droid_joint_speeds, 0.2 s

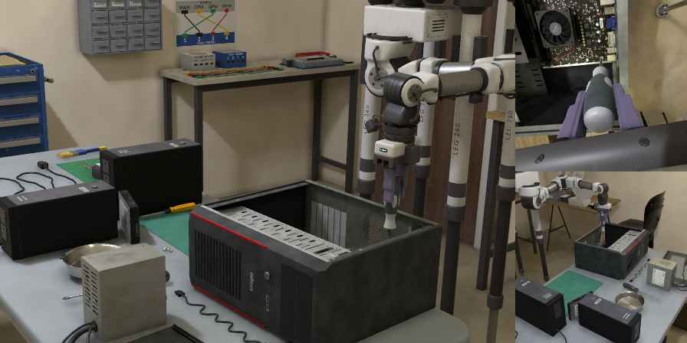R joints -97 98 89 109 81 87 72, 594 311 237, 1 -2 -100, -100 -10 -1, 31. Torso joints 675. Base. Camera 1837 1256 731, -64 -71 -28, -75 67 1

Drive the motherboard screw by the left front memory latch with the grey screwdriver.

[-0.02, 0.15, 0.09, 0.06, -0.05, -0.14, -2.23, 0.80, 0.000, 0.000, 0.000, 0.00]
